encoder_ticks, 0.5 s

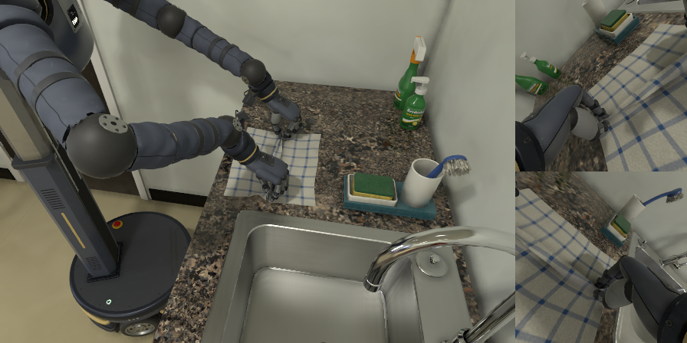R joints 59 57 -94 98 23 -54 89, 540 -321 925, 2 -1 -100, 95 -31 2, 0, tips 15 36 124, 21 48 125, 3 49 125, -12 47 122, -27 49 110. L joints 56 -5 -75 47 34 -45 32, 631 -113 924, 2 -1 -100, -88 48 -2, 0, tips 15 -30 123, 20 -45 124, 7 -44 124, -12 -47 122, -28 -87 110. Torso joints 866. Base. Camera 381 -913 1589, 14 70 -70, 98 -20 0
2718,2697,974,3167,2312,1429,3065,0,15,36,124,21,48,125,3,49,125,-12,47,122,-27,49,110,2685,1989,1191,2579,2435,1538,2412,0,15,-30,123,20,-45,124,7,-44,124,-12,-47,122,-28,-87,110,866,0,0,2048

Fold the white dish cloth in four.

2732,2711,978,3192,2328,1411,3053,0,19,63,112,19,32,117,4,42,121,-12,47,122,-27,49,109,2711,2007,1158,2617,2460,1520,2441,0,18,-55,114,19,-32,118,5,-39,121,-12,-47,122,-27,-89,110,865,0,0,2048
